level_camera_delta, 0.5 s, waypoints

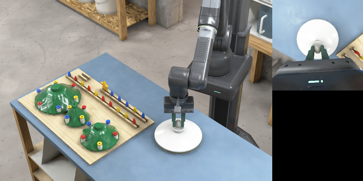R 111 1219 1301, 0 100 0, -100 0 4, 22. Base. Camera 1298, -3 63 78, 100 4 0

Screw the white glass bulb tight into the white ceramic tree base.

R499501501500500500510 B500500500
